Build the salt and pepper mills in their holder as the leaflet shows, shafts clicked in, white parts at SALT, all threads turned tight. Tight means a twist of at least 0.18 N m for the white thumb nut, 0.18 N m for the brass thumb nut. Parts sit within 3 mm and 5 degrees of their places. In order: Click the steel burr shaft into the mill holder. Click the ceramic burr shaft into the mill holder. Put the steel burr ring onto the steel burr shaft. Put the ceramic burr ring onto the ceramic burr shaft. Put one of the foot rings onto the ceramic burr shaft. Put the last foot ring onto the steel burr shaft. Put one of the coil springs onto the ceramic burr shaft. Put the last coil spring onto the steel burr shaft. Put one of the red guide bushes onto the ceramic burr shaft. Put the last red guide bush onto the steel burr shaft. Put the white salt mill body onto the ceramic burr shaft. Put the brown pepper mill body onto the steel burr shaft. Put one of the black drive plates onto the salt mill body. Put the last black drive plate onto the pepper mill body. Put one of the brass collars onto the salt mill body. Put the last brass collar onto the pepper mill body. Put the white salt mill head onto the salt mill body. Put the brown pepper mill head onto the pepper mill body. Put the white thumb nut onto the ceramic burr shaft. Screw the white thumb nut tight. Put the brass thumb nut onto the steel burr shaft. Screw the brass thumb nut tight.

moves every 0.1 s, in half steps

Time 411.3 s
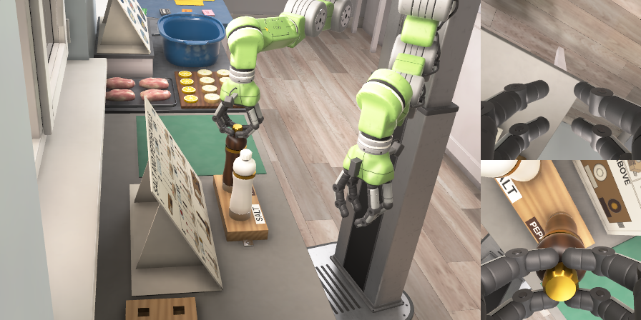C531 R512673570500600500405500531001t519492631i518508631m482509631r482492631e553614636 L572664481500600500560500420021t518518647i518482647m482482646r482518647e600628548

R501500503500508500500t500500499i500498499m500497498r500502498
R501500503500546500500t500502497i500494496m500493495r500506495
R501500503500590500500t500508494i500488492m500487491r500513492
R501498503499612502500t500509494i500488492m500486491r500513492
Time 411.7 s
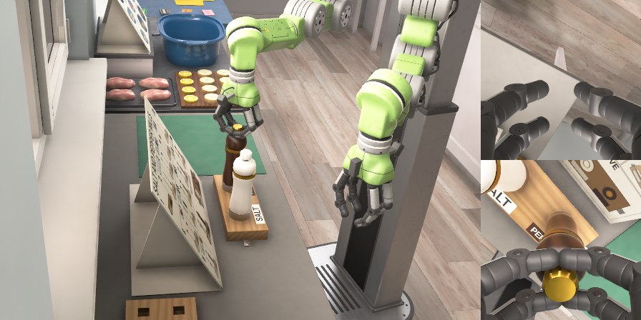C531 R512673570500600500420500560000t519493630i518505629m482506630r482494629e553616635 L572664481501600500560500420021t518518647i518482647m482482646r482518647e600628548

R501498503499616502500t500508496m500488493
R501496503499618502500i500490494
R502496501498618499500
R502498501500618500500
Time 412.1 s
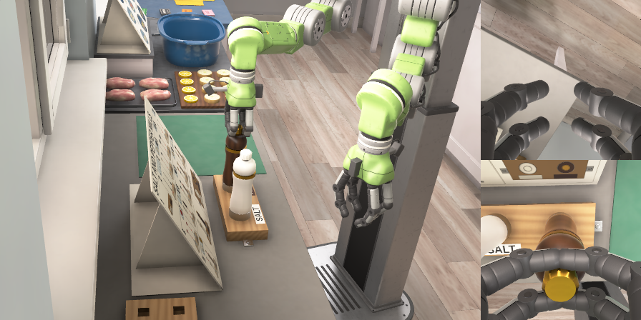C531 R512673570500600500483500598000t519495629i518504629m482505630r482495629e553621635 L572664481500600500560500420021t518518647i518482647m482482646r482518647e600628548

R501498503500618500500t500507496m500488493r500511493
R501498503500618500500
R501498503500616500500
R499498502500616500500i500489493r500512493
